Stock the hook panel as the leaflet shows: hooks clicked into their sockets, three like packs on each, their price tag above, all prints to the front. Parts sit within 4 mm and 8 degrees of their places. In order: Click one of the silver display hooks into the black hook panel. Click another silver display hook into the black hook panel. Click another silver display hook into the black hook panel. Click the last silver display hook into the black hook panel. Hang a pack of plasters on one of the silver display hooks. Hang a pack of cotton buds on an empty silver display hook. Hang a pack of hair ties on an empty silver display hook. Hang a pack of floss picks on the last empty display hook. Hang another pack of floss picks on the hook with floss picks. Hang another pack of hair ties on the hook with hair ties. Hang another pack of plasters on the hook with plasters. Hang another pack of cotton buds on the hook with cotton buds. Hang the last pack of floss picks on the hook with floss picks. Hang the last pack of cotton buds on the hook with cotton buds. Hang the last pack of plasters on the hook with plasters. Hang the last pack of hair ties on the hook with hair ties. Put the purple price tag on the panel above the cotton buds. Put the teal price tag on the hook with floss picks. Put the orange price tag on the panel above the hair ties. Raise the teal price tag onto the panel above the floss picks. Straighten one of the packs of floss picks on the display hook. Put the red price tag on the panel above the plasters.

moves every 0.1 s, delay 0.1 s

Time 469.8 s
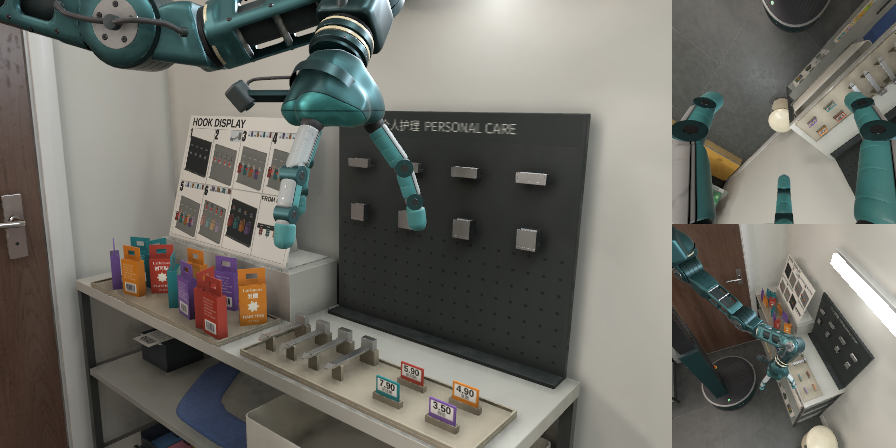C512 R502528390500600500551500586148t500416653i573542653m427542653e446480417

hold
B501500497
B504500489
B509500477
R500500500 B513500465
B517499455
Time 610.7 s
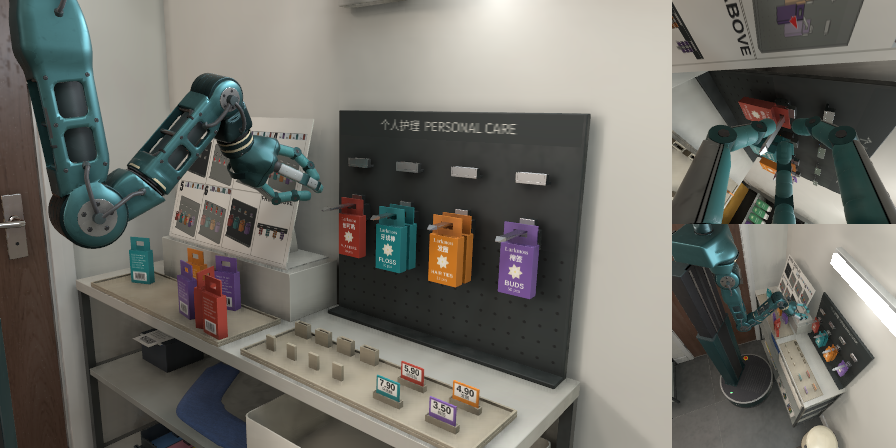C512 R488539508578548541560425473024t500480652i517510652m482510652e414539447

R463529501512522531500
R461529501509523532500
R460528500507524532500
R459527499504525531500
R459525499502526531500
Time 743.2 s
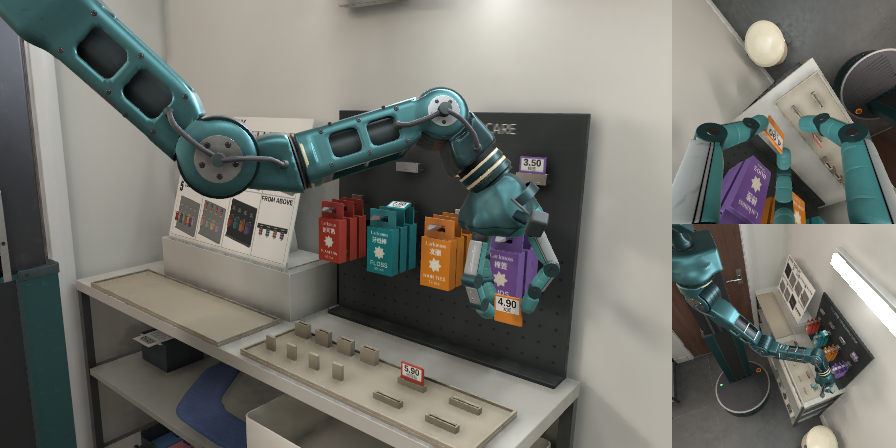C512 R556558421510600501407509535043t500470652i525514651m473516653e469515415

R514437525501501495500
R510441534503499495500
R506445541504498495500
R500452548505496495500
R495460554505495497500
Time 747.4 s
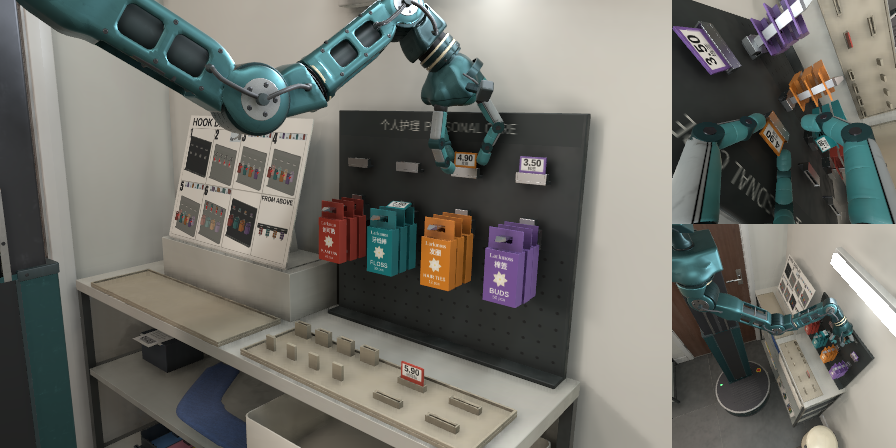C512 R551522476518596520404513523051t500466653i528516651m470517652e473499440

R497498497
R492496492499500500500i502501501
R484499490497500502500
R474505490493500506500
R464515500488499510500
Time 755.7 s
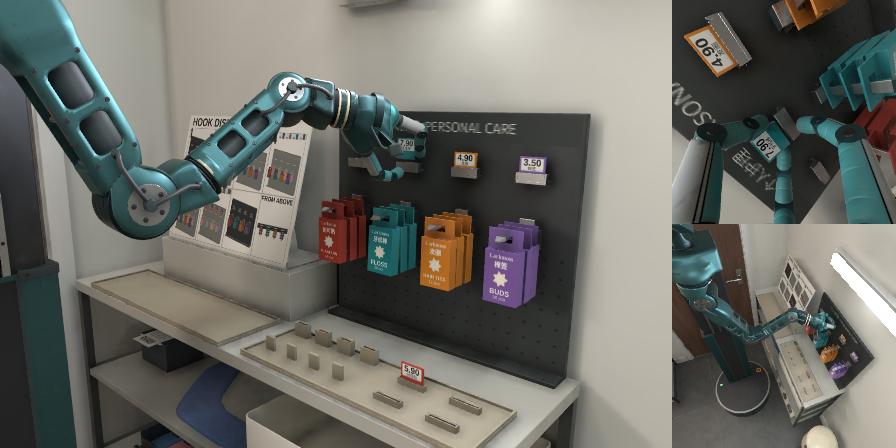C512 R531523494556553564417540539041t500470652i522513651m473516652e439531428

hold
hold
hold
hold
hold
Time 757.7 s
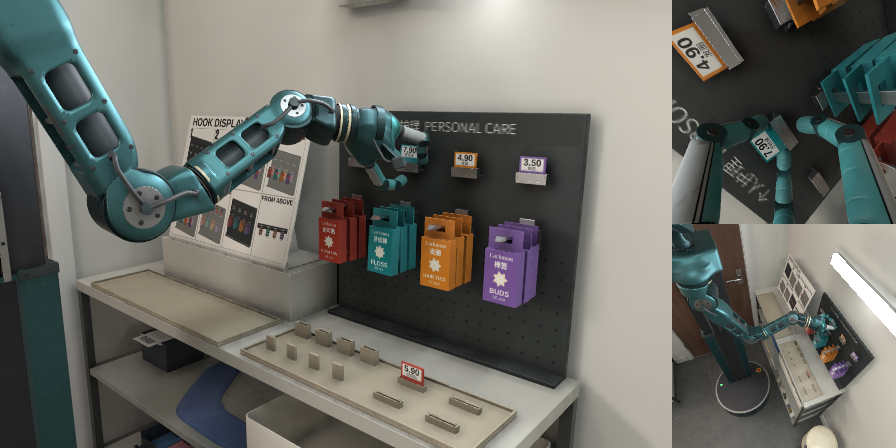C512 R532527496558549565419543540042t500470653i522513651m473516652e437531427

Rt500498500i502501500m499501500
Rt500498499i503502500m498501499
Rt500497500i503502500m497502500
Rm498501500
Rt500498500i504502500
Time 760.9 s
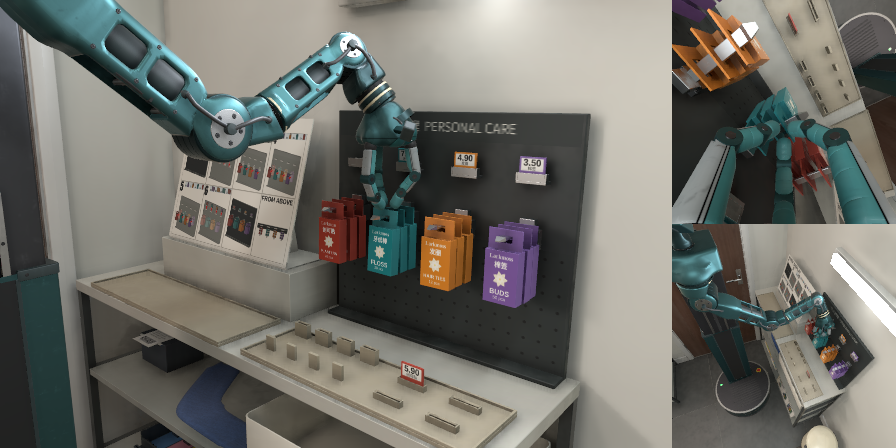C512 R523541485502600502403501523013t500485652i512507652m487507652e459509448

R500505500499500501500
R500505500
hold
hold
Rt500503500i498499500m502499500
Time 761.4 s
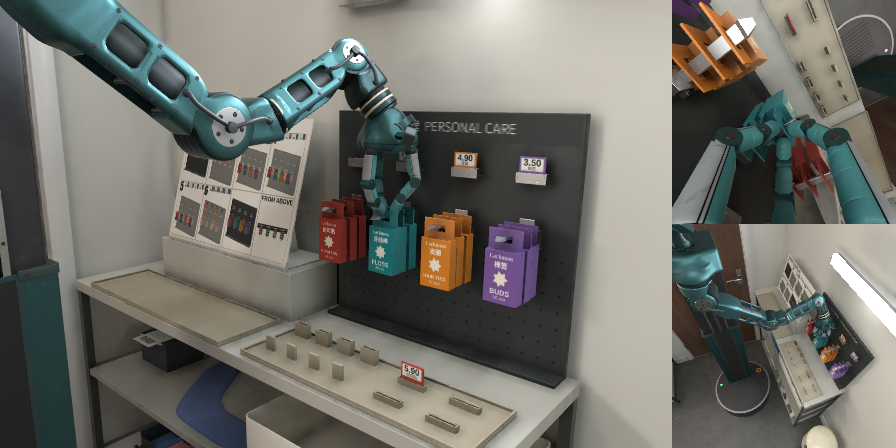C512 R523543485500600500403500523013t500485652i512507652m487507652e459508448

Rt500505500i496498500m504498500
Rt500505500
Rt500505500i496498500m504498500
Rt500501500i500500499m504498500
Rm505497500
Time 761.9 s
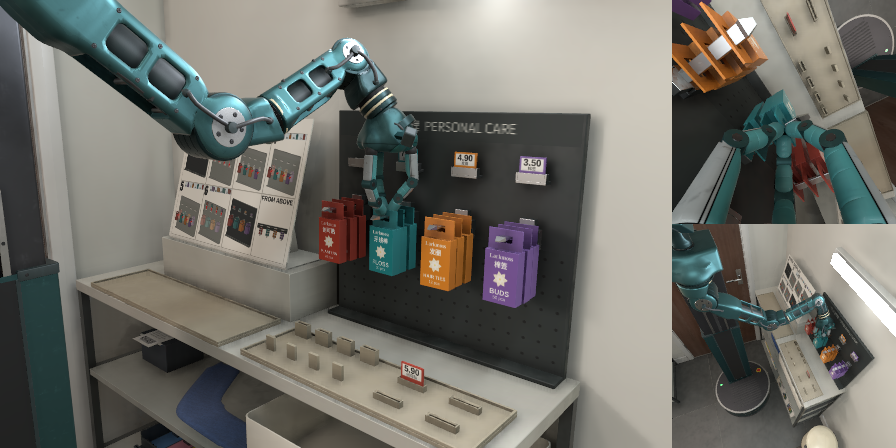C512 R523543485500600501403500523005t500491653i510506653m491505653e459508448

Rt500499499i500500499m505497499
R499500499t500505498i494497498m504498497
R497500498500499500500t500508497i490494496m507496495
R496500498500498500500t500511495i487492493m510494493
R497500498500497500500t500509495m510494493
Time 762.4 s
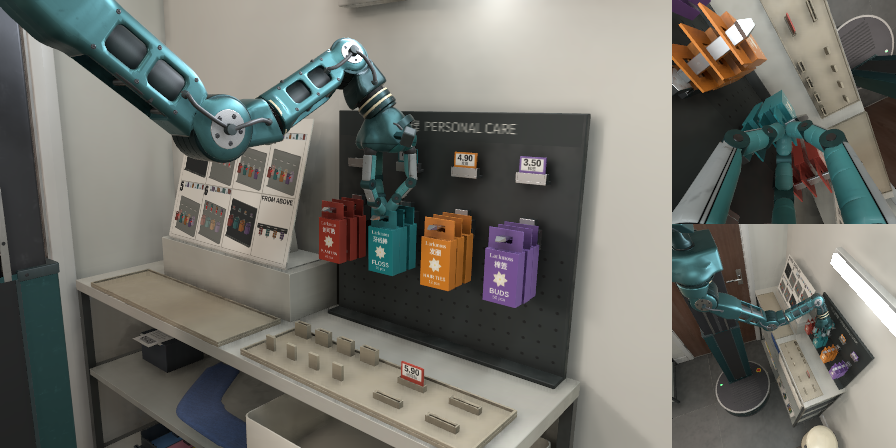C512 R522543485501600501402500522001t500492652i510506653m494504652e459509448

R498500499t500504497i493496495m505497496
Rt500496499i500500498m497502499
Rt500490501i506503500m491505501
Ri506504500m491505501
Rt500493501i506503501m492504501
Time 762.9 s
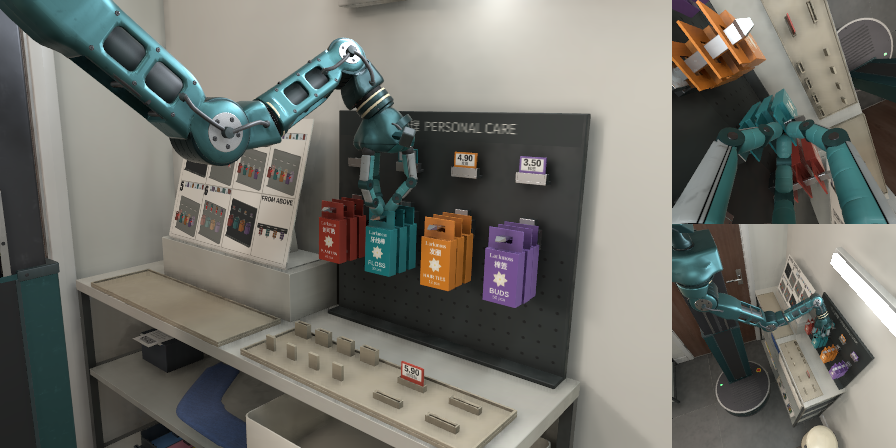C512 R522543485501600501402500520010t500486652i512507652m489506652e458510447

Ri503501501m497502501
Rt500499500
hold
hold
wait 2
R500496498
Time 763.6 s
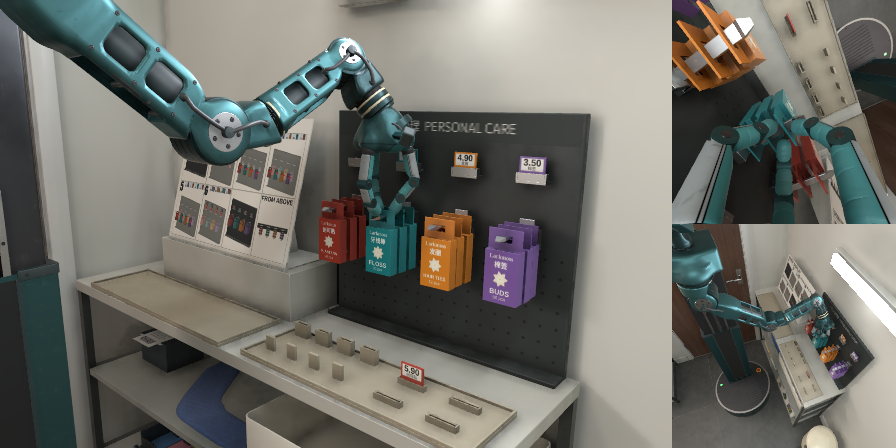C512 R522543485501600501402500520020t500482653i516509653m484509653e458510447

R502491495501501499500
R507484487501502498500
R512481477501503497500t500498500i502501500m498501500
R518481464501505496500t500492500i507504500m493504500
R521486451501506496500t500487500i511507500m488507500
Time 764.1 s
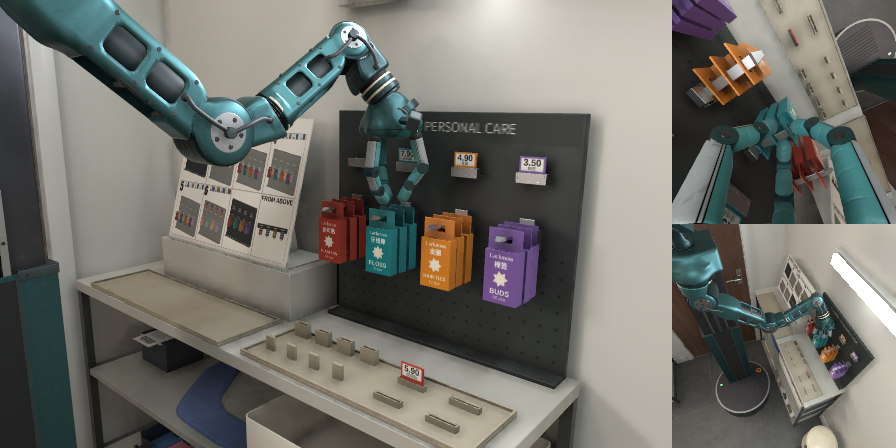C512 R526536478504600502403504523022t500481653i517510653m483510653e460510445

R521496441501505496500t500484500i514508500m485508500
R517509437500504497500i511506500
R512526441499502498500
R506542449t500498500
R500555463499499500500
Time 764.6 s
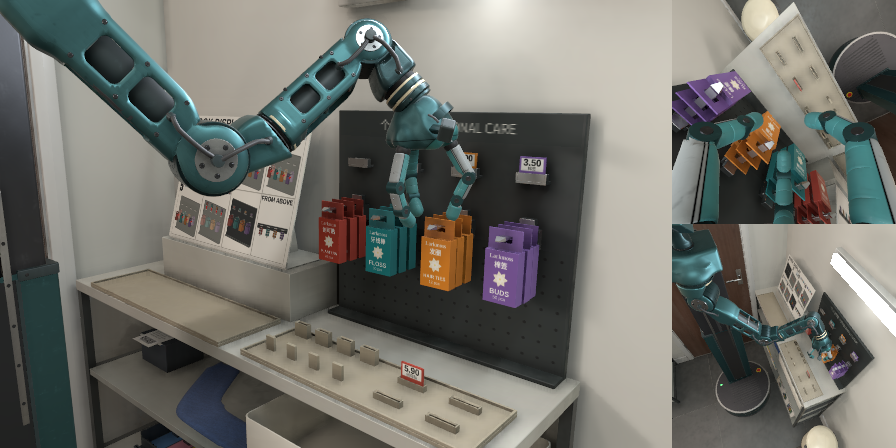C512 R535541447510599502405509530057t500463653i532518653m468518653e462517429

R495562476500498500500
R491567488502497500500
R487566497503497500500
R486558503504497500500
R486547506504497499500
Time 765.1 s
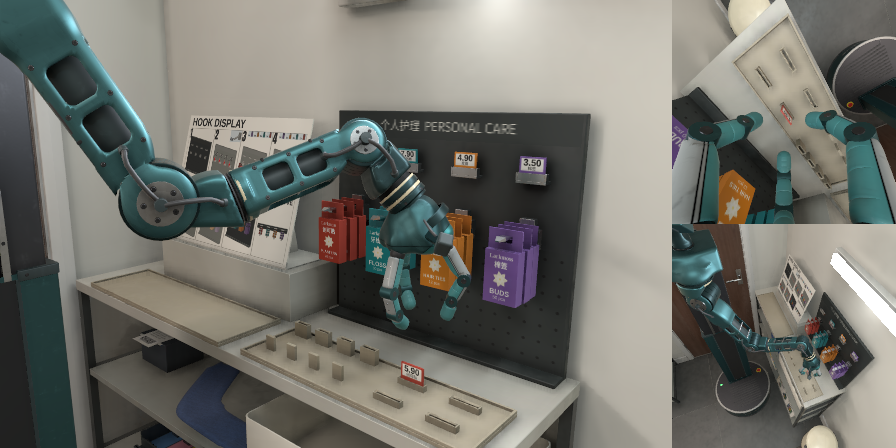C512 R531574438508600505404507526058t500463653i532519653m468519653e449529418

R489532505503498499500
R492520503502499499500
R497509502
hold
hold
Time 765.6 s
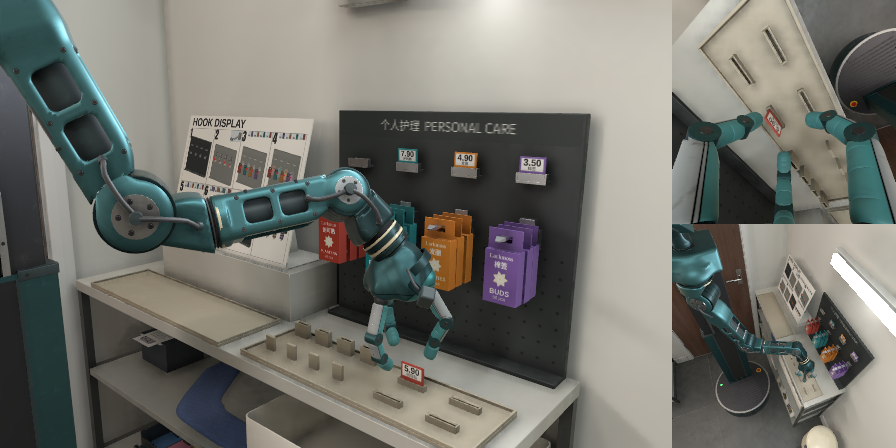C512 R527587440509599510403507524058t500463653i532519653m468519653e442532416

hold
R501506502500499500500
R502513503
R502520504500499501500
R502522504500499501500
R501516503500499500500
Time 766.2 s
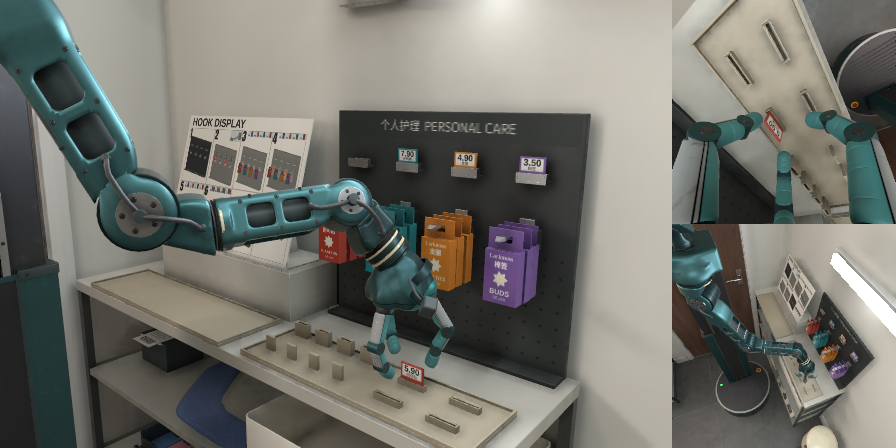C512 R527592441509599510403506523058t500463653i532519653m468519653e443531417

R501507501
R500502500
hold
hold
Rt500503500i497498500m503498500
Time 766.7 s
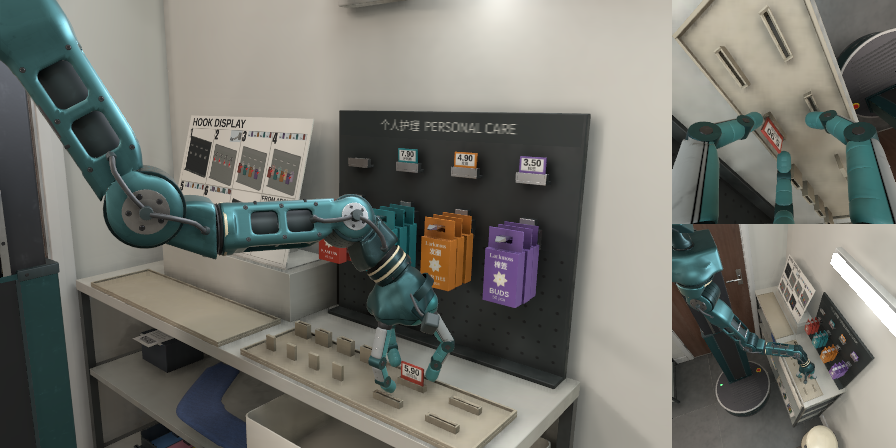C512 R528596442509599510403506522058t500463653i532519653m468519653e445531418

Rt500505500i495497500m505497500
Rt500505500
Rt500505500i495497500m505497500
Rt500503499i496498499m504497499
Rt500504499i496498498m505497498
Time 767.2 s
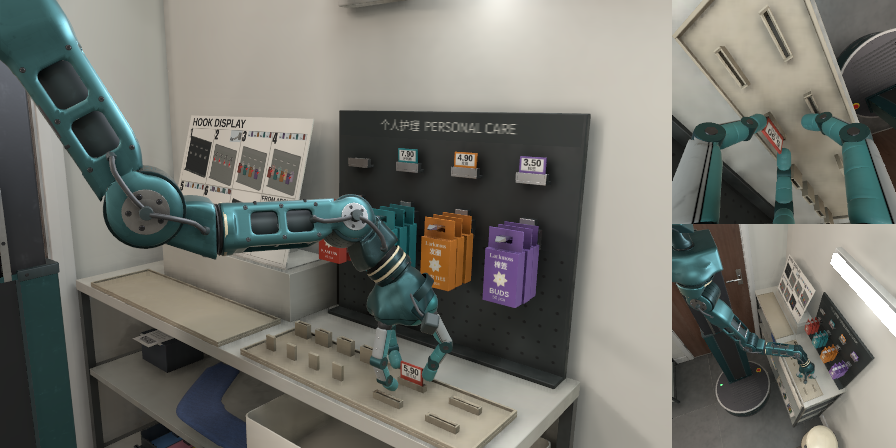C512 R528596442509599510403506522047t500468653i527516653m472516653e444531418

Rt500505499i496498499m506497498
Ri497498499
hold
hold
R500498500
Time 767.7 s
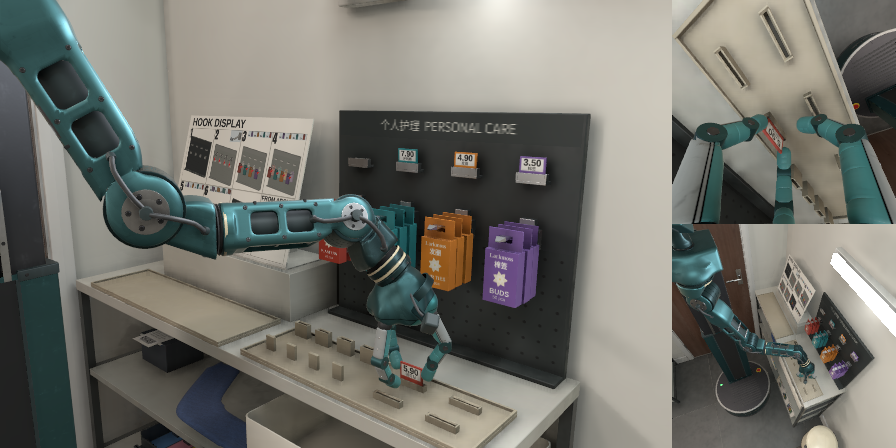C512 R528596442509599510403506522041t500469653i522513651m474515652e444531418

R500494500
R500489500
R500484500
R502479499
R505475496499501499500
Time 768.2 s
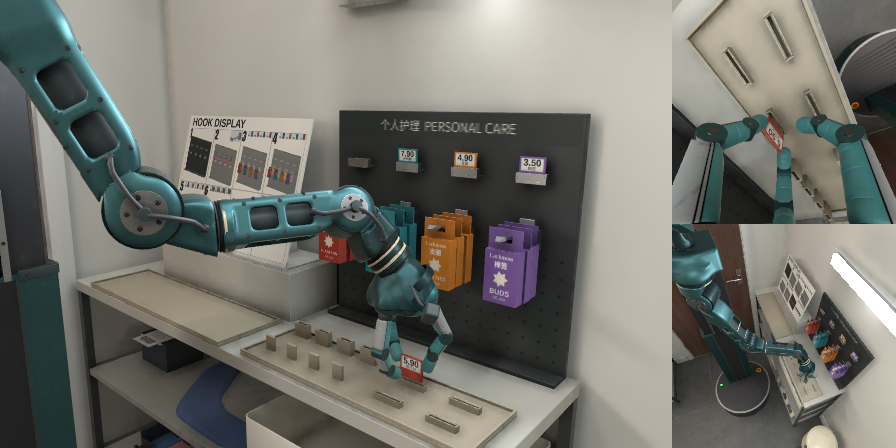C512 R528592442509599510403506522041t500469653i522513651m474515652e444531417

R511471492499504498500
R516465489498506498500
R520453489498507497500
R521443492497507496500
R517437500497506495500
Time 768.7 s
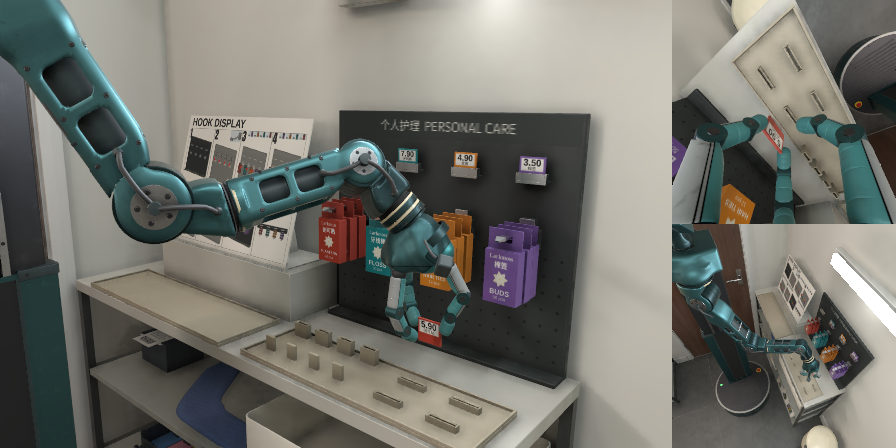C512 R534574438513599507405511529041t500469653i522513651m474515652e448529418

R511435510498505496500
R504436522499503497500
R498440531500502497500
R492445540501500498500
R487452547501498499500
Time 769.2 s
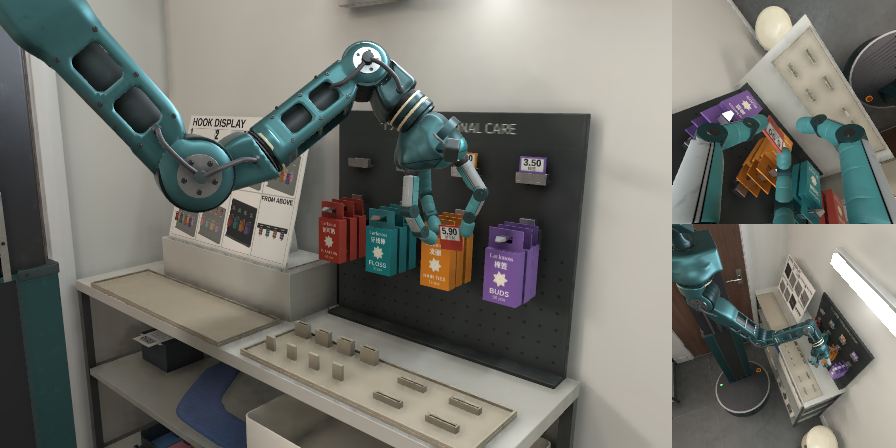C512 R539540445521598503409519536041t500469653i522513651m474515652e459520426

R481459552502497500500
R477465555503496500500
R474471557503495501500
R472476559503495501500
R470483560504494502500
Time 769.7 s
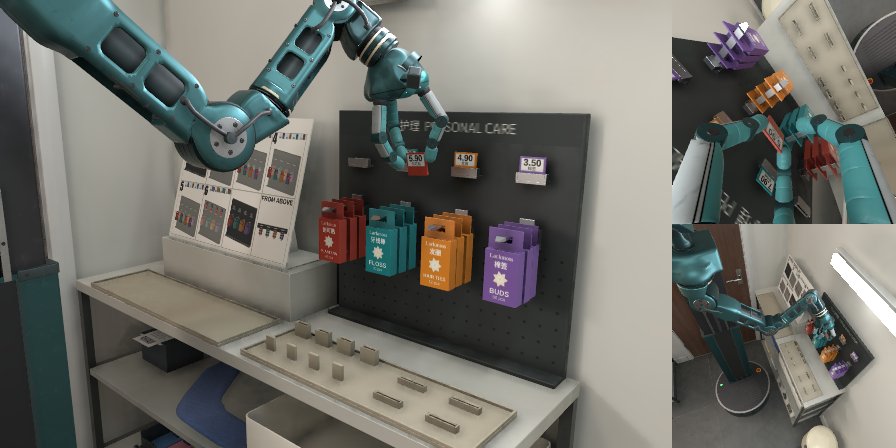C512 R529519473522597508407518532041t500469653i522513651m474515652e461510444

R469489559504494503500
R470496555504495503500
R473501549503495502500
R479504538503496502500
R486505526502498502500
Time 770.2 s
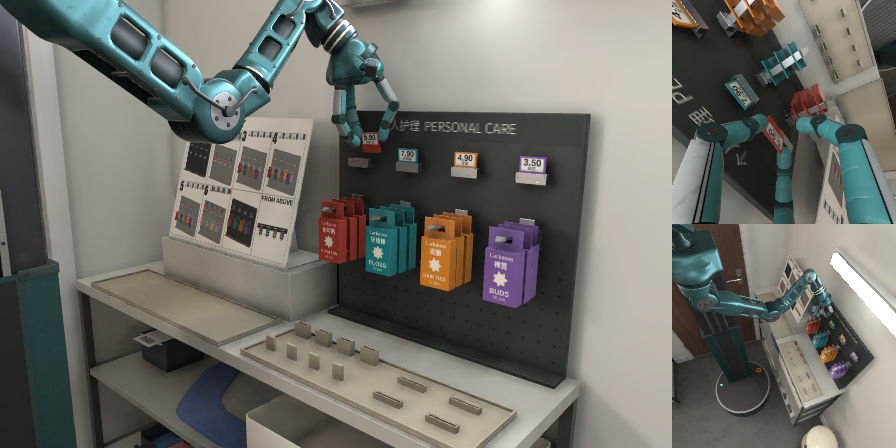C512 R513514504517597516404513523041t500469653i522513651m474515652e454503459

R493504514501499501500
R497501505
hold
hold
hold
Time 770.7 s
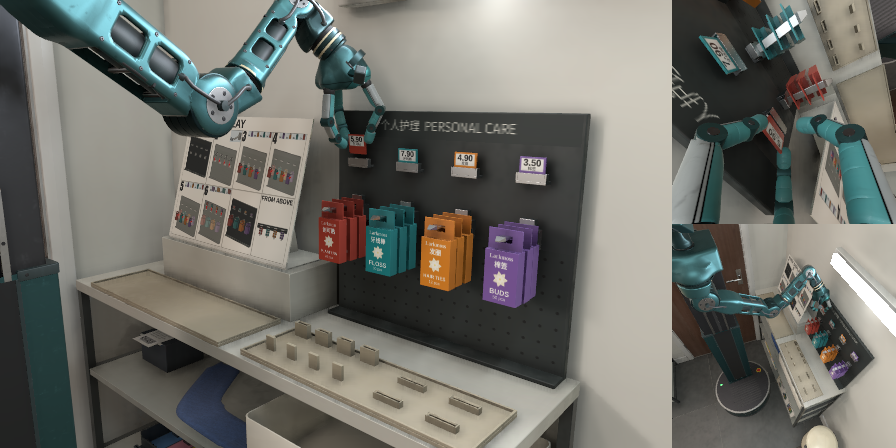C512 R509516511515597518403511521041t500469653i522513651m474515652e452501462

R500500500
R501501501
R501502501m504497499
R501502501
R501504502
R501504503
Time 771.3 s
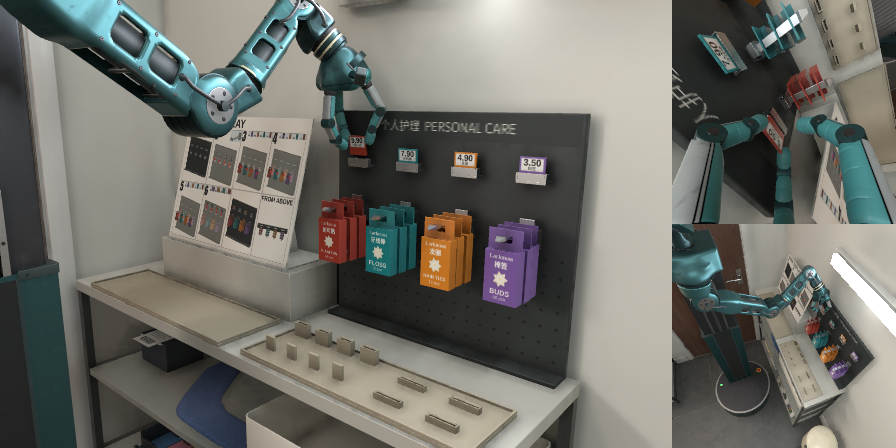C512 R509517512515597518403511521041t500470653i522513651m474515653e452502462

R500504503
R501504503
R501506502501500499500
R501506501502500498500
R500505500502500498500
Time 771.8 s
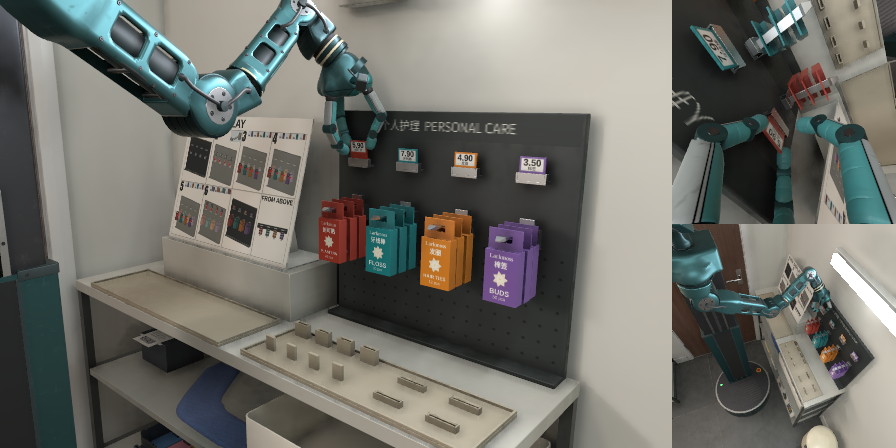C512 R510519513516597518403511521041t500470653i522513651m473515653e452502462

R500505500
R500504500501500499500
R500503500
hold
R500501500
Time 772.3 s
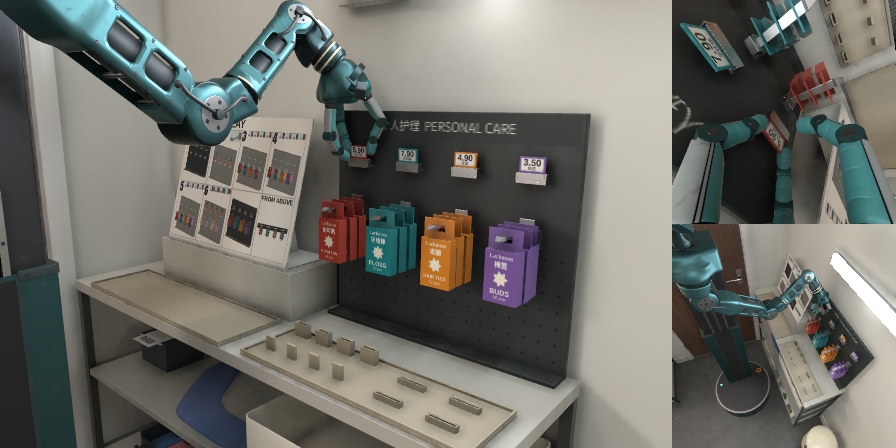C512 R510521513518596521403513522041t500470653i522513651m473515653e450505460

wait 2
Rt500503499m503498499
Rt500501500m501499500
Rt500499500i501500500m499500500
Rt500498500i502501500m499501500
Rt500498500m498501500
Rt500498500i503502500m498501500
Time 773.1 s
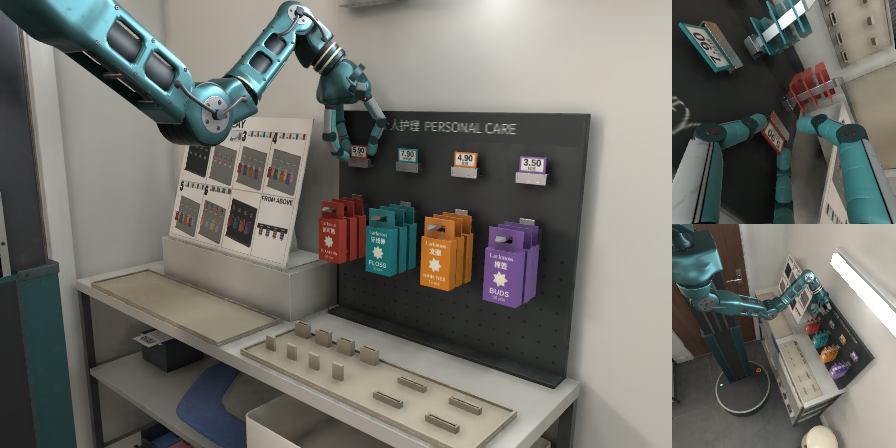C512 R510522513518596521403513522044t500468653i523513651m472516653e450505460

R500500500t500496500i504502500m497502500
Rt500497500i505503501
Ri505503501
hold
R499499499t500501500
